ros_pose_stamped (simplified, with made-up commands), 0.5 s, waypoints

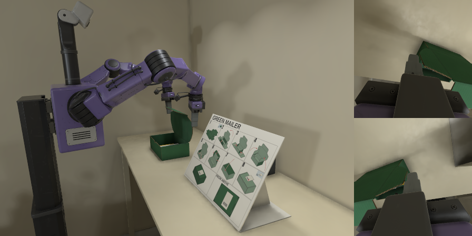R 570 -124 196, 2 14 -99, -32 -94 -14, 0. L 616 267 194, -2 -14 -99, 9 -99 14, 0. Base. Camera -30 -1139 476, 44 88 -21, 89 -45 -4
right_pose: {position: {x: 0.5698, y: -0.1242, z: 0.1957}, orientation: {x: -0.984, y: 0.163, z: 0.003, w: 0.072}}
right_gripper: {position: 0.0000}
left_pose: {position: {x: 0.6155, y: 0.2668, z: 0.1936}, orientation: {x: 0.996, y: 0.045, z: -0.012, w: 0.072}}
left_gripper: {position: 0.0000}
base: {forward: 0.0000, left: 0.0000, turn_left: 0.000}

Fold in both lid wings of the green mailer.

right_pose: {position: {x: 0.5703, y: -0.1190, z: 0.1954}, orientation: {x: -0.984, y: 0.163, z: 0.003, w: 0.072}}
right_gripper: {position: 0.0002}
left_pose: {position: {x: 0.6147, y: 0.2600, z: 0.1943}, orientation: {x: 0.996, y: 0.045, z: -0.010, w: 0.071}}
left_gripper: {position: 0.0001}
base: {forward: 0.0001, left: 0.0000, turn_left: 0.000}
